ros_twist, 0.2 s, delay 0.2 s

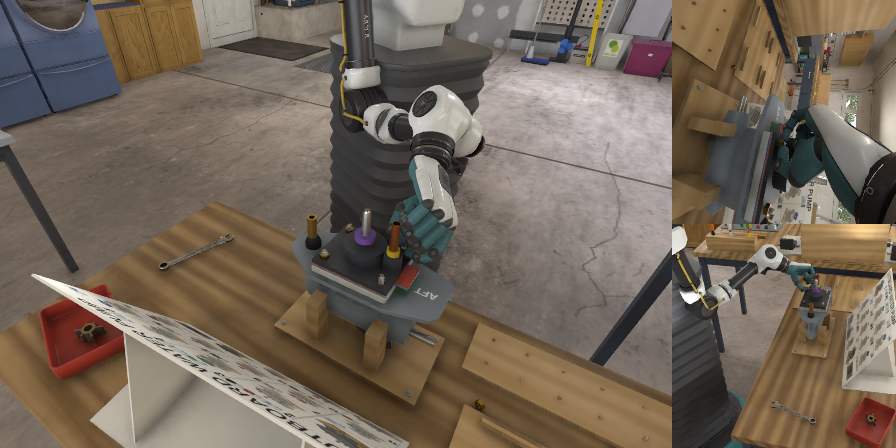R 464 -358 200, -1 -71 -70, 100 -1 0, 1, tips 17 35 105, 21 58 108, 7 44 70, -10 40 62, -21 40 56. Base. Camera 781 -631 562, -70 38 -61, 47 88 1

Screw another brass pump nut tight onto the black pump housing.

twist: {linear: {x: 0.004, y: -0.001, z: -0.002}, angular: {x: -0.01, y: 0.00, z: -0.19}}
gripper: {position: 0.000}
thumb: {thumb_x: -0.008, thumb_y: -0.055, thumb_z: 0.022}
index: {index_x: -0.007, index_y: 0.061, index_z: 0.031}
middle: {middle_x: 0.000, middle_y: 0.000, middle_z: 0.013}
ring: {ring_x: 0.001, ring_y: -0.001, ring_z: 0.007}
little: {little_x: -0.002, little_y: 0.000, little_z: 0.007}
cmd_vel: {linear: {x: 0.000, y: 0.000}, angular: {z: 0.00}}
